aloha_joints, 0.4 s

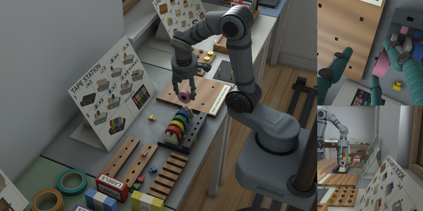R joints 17 -11 6 128 -34 54 -65, 466 -148 126, 0 -25 -97, -86 50 -13, 66. Torso joints 669. Base. Camera -16 1084 1232, 33 -67 -67, -90 -44 -1
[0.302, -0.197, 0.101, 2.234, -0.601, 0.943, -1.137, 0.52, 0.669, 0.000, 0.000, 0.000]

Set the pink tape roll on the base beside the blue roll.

[0.261, -0.226, 0.067, 2.341, -0.593, 0.871, -1.076, 0.44, 0.669, 0.000, 0.000, 0.000]
